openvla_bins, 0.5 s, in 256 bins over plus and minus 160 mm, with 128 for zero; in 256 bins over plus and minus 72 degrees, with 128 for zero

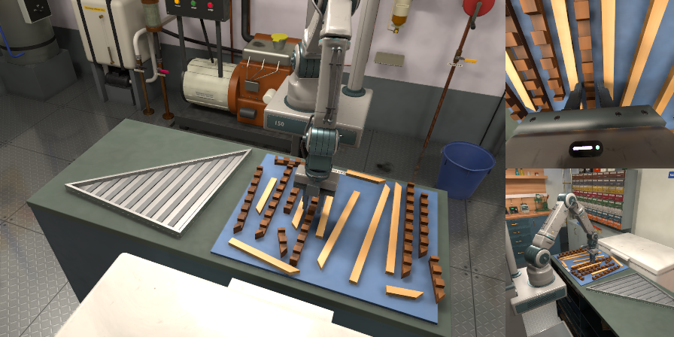R 167 106 1060, -1 78 63, 94 23 -27, 30. Base. Camera 791, 0 -77 -63

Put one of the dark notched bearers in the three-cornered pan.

128 126 126 128 128 128 0 128 128 128
